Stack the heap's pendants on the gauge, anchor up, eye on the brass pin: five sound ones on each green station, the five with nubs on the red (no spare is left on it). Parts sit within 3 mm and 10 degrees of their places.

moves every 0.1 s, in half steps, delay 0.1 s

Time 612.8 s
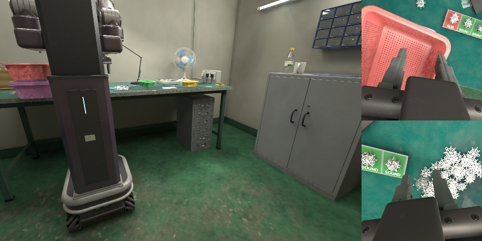C518 R333512630493599513563494578037e358402589 L269476559480592535586499550050e295362511

R463396472554486538500 L513462612568494489500
R449402469554482548500 L514468581566484460500
R435412473542476560500 L527470548558484436500
R436424484525470569500 L541472519545492424500
R447436477504462571500 L552472507534504418500
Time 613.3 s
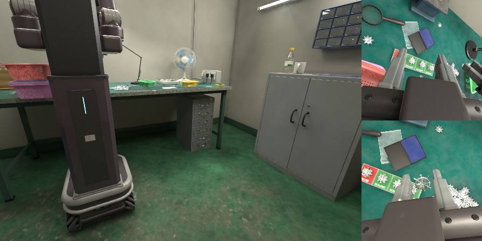C518 R321486623449571548555484582037e365381573 L273468581495562578572448546050e291366515

R464442458489452567500 L558474506528516416500
R478444436484444561500 L555474514524528418500
R485444421483438555500 L551472521522542424500
R487446418490434550500 L553474523521556436500
R486446426501432546500 L555476519519564445500
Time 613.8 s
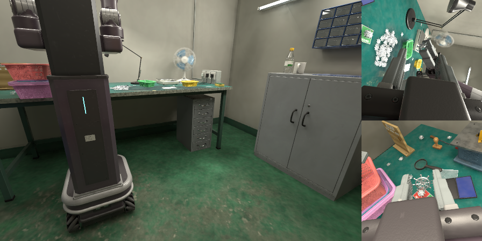C518 R313470608405532506511514598037e375386583 L288461585550529582524405518050e273377522

R484446438506436542500 L560482518515566456500
R485448446509442537500 L562488514513560467500
R489458459511456528500 L557494511510546480500
R493472472510472520500 L546496509508526493500
R498484483506486512500 L528498506504512501500
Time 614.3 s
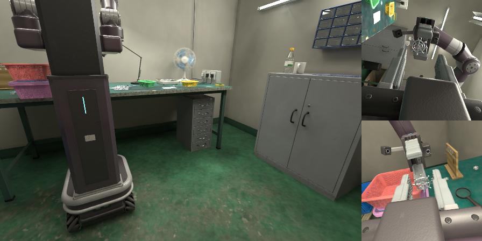C518 R309457594409502460460503591037e373393589 L303458590588500547499400502050e267395539

L512498501
hold
R500500500500500500500
hold
L504498501
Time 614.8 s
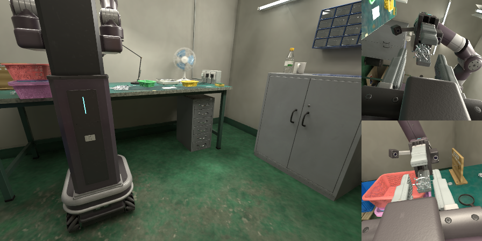C518 R309456592410500456456500590037e372395590 L305458591590500544500400501050e269396541

L506498502
L508498503
L510498503
L512498504
L512498504
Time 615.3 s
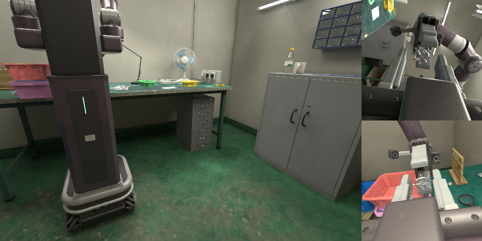C518 R309456593410500456456500590037e372395590 L307458592590500544500400501050e270396542

L510498503
L509498502
L507500500
L506500499
hold
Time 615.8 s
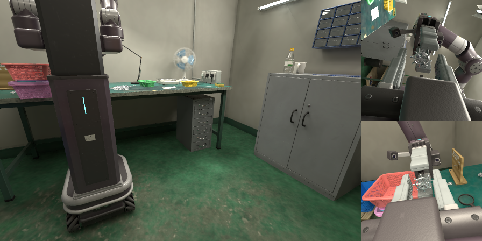C518 R309456593410500456456500590037e372395590 L309458593590500544500400501050e272396543

hold
L501498498502500501482
hold
L501498498500500500500
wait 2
L501498498500500500495
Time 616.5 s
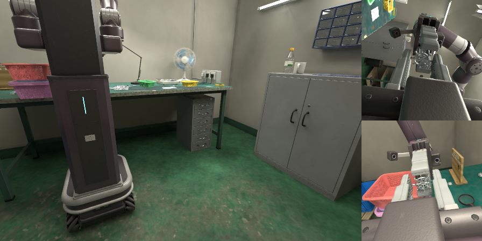C518 R309456593410500456456500590037e372395590 L310458593590500544500400500036e272396543

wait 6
R500498497500500500513
L504498498
hold
L501498498
R507498500 L497500498500498500500
R523498510496506499500 L482506494497492500500
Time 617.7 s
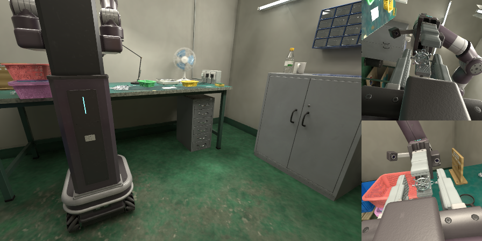C518 R308456592410500456456500590050e372395590 L310458593590500544500400500036e272396543

R539504525490520493500 L468516496492482504500
R557520548479544479500 L466542515487458523500
R569538575471566465500 L471562535482438547500
R565550610477578460500 L469564547483436565500
R553556638486584459500 L467558547488444576500
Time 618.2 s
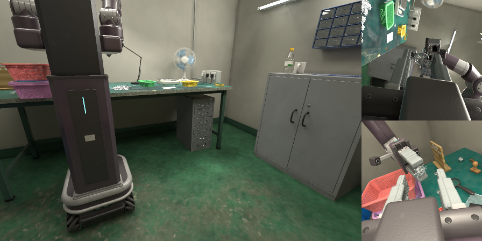C518 R320460604402509484486518597050e382391589 L302467597572518568514402511036e273391539

R540558656493584460500 L470554543486458585500
R535558652497584458500 L477550530482472590500
R536560615494582448500 L487544508474488588500
R546564562485576441500 L497544488463500582500
R565562494471564443500 L501548473448508561500
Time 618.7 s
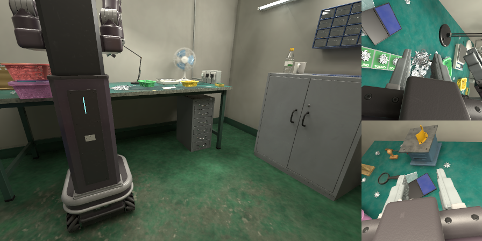C518 R331476641427545551563515576050e380386585 L296481607515561578571439535036e294381538

R584560446459552449500 L500552467437510540500
R602566419445540453500 L503566477427510517500
R610570411433532459500 L508578493420508500500
R584558438445522473500 L504566501441506495500
R545540477465512486500 L502542501470506497500
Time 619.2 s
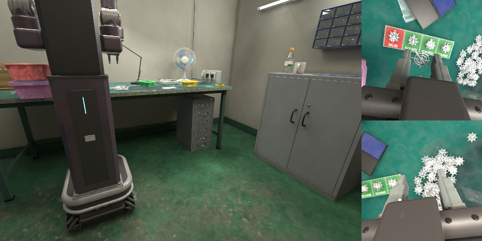C518 R355494629482588543592501538050e375380578 L296498602497596528588489547036e302386547

R525528497479506491500 L500530497488504499500
R522522501483506492500 L499526494493502500500
R520526500484506495500 L498526496493502500500
R520528500482504497500 L500528500490504500500
R520528500482504497500 L500530500490504500500
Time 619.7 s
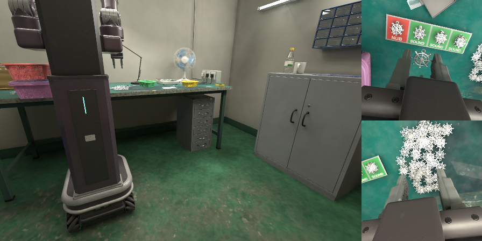C518 R363504627493597522595500530050e376385586 L296508602499599511589496545036e301396554

R520528500484506495500 L500530500491504498500
R520532500485506494500 L498534499493504500500
R523560503482508494500 L497562500493502500500
R526588505481510496500 L497588500493500500500
R521578506487508498500 L499578502
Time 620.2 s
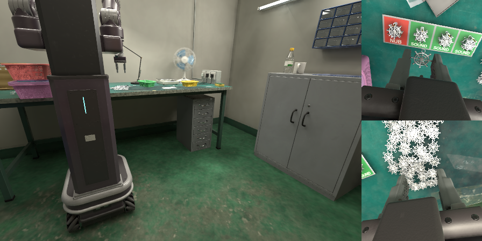C518 R369515628498600506597500525050e378395594 L296519603500600502591499543036e301407559

R512548504 L499548502
R506518499501502498500 L498520496
R501502496
hold
hold
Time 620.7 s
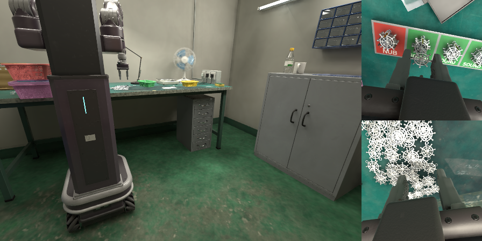C518 R372527629500600500598500521050e379407599 L296532603500600501590500543036e300418562

hold
hold
hold
L498498499
hold
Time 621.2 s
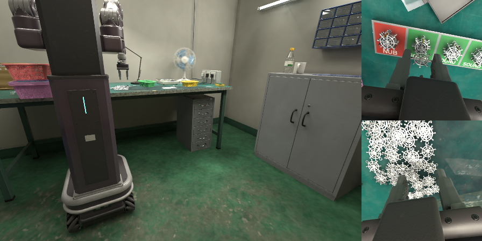C518 R372527629500600500598500521050e379407599 L296532604500600500590500543036e300418562

hold
hold
L501498496
L502500494498498499500
L501502496
L498504499
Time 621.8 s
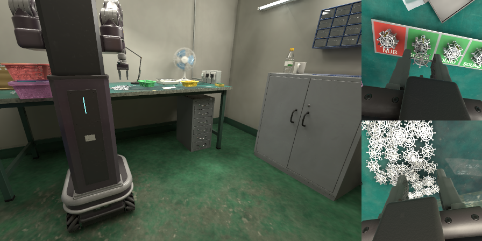C518 R372527629500600500598500521050e379407599 L296532603500600500590500543036e300418562

L497504500
L496504502
L496504502
L496506502
L498506503
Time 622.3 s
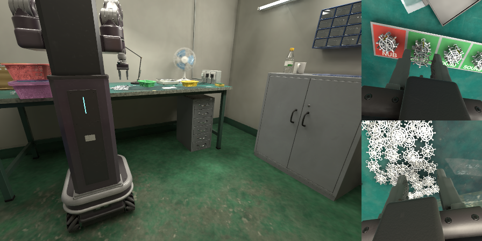C518 R372527629500600500598500521050e378407599 L295534604500600500590500544036e300420562

L498506503
L497506500
L500506497
L501506496
L500506497
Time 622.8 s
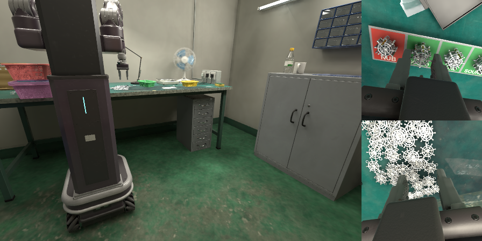C518 R372527629500600500598500521050e378407599 L295536605500600500590500544036e299423563

L500506497
L500506497
L501506498
hold
L498500499
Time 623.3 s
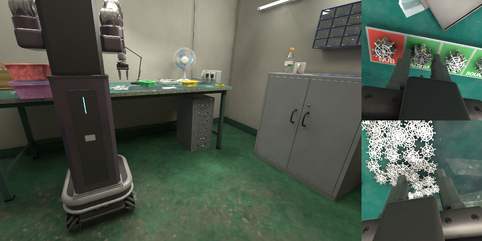C518 R372527629500600500598500521050e379407599 L295538605500600500590500544036e299425563

hold
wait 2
L500498497500500500510
L500498497500500500507
hold
hold
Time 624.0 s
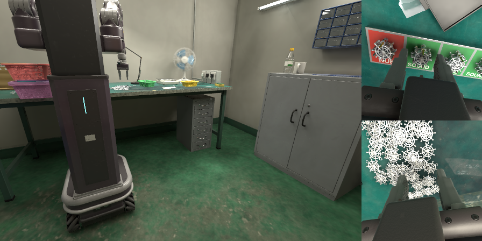C518 R372527629500600500598500521050e379407599 L295538605500600500590500544043e299425563

L500492497
L500480497
L501470498
L501466498
L500470497
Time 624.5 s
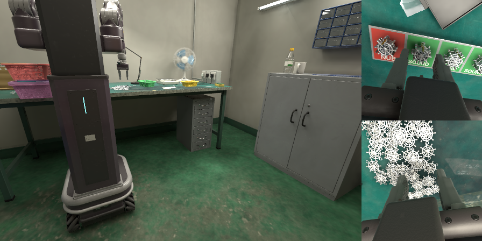C518 R372527629500600500598500521050e379407599 L295535605500600500590500544043e299422563

L500476497
L500484497
hold
hold
L498498499
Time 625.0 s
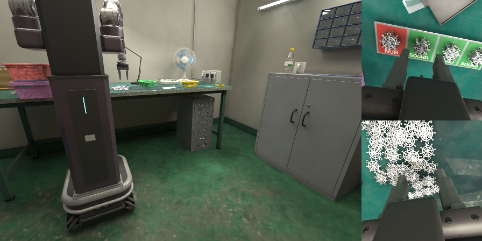C518 R372527629500600500598500521050e379407599 L295529605500600499590500544043e300417562

hold
L506472495502500501540
L518428489502500501540
L534404481500502500537
L547412475
L539440479
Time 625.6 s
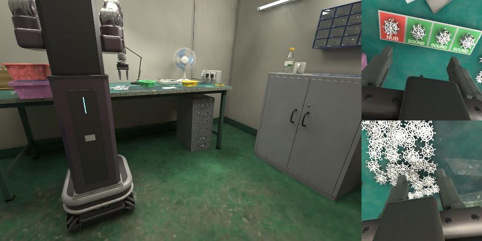C518 R372527629500600500598500521050e379407599 L300515602500600501590500543094e303406559

L517472488
hold
hold
hold
R501488496500500500540
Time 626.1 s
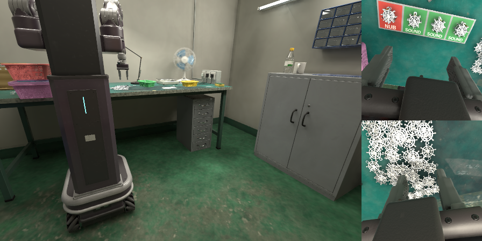C518 R372527629500600500598500521050e378407599 L304510601500600500590500543094e306399556

R500474493500500500540
R501452488500500500540
R502434487500500500512
R504432485 L500498497
R502442487
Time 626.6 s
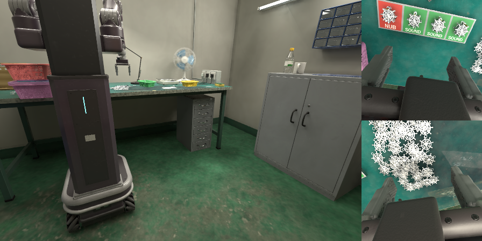C518 R373516627500600500598500521094e379398596 L304510601500600500590500543094e306399556

R500458490
R500474493
R501486496
hold
R498498499
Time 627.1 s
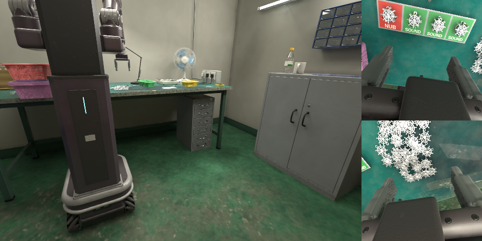C518 R373508625500600500598500521094e380390592 L304510601500600500590500543094e306399556

hold
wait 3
R498498496
hold
hold
hold
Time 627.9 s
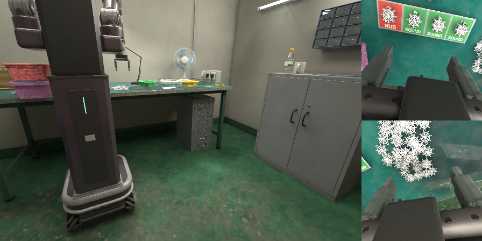C518 R373508625500600500598500521094e380390592 L304510601500600500590500543094e306399556

hold
hold
hold
hold
hold
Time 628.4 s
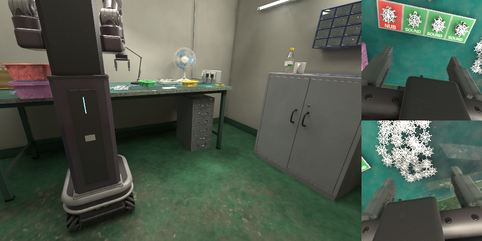C518 R373508625500600500598500521094e380390592 L304510601500600500590500543094e306399556

hold
hold
hold
hold
hold
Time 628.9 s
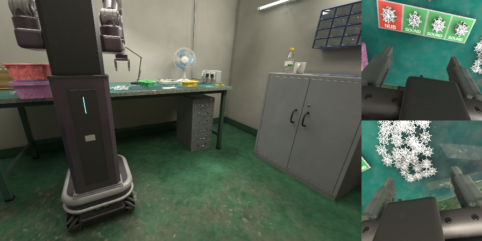C518 R373508625500600500598500521094e380390592 L304510601500600500590500543094e306399556

done
